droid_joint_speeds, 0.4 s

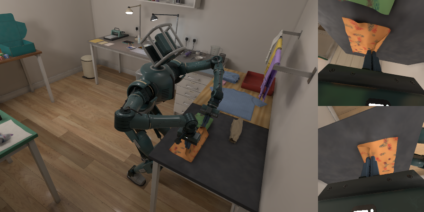R joints 123 68 -122 116 -72 75 136, 399 -273 853, 2 21 -98, -100 5 -1, 2. L joints 111 26 -118 106 130 -33 142, 414 -44 850, -4 -64 -77, 100 -5 -1, 2. Torso joints 248. Base. Camera 579 -985 1592, -38 73 -57, 86 50 6

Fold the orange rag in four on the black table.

[-0.01, 0.21, -0.04, 0.32, -0.18, -0.04, 0.18, 1.00, 0.05, 0.01, -0.15, 0.26, -0.17, 0.24, 0.16, 1.00, 0.000, 0.000, 0.000, 0.000]
